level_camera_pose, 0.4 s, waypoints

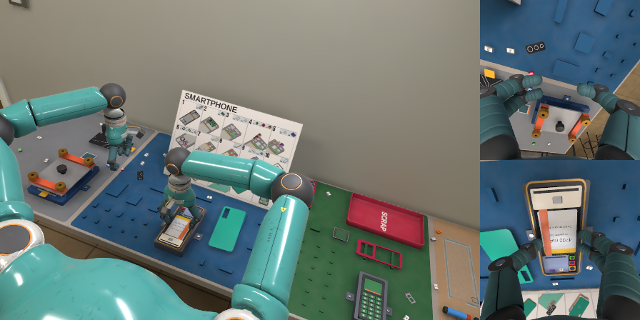R -98 829 678, 0 100 2, -94 -1 35, 55, tips 0 -36 145, 12 36 147, -12 36 147. L -310 773 857, -2 100 -4, -8 -4 -100, 47, tips 0 33 130, 12 -32 131, -12 -32 131. Base. Camera 881, 6 65 76, 100 -9 0
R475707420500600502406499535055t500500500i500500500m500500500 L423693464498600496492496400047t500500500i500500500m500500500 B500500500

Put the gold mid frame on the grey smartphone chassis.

R476707420495600500406496534038t500509498i500493499m500493499 L423693464498600496492496400048i500500501
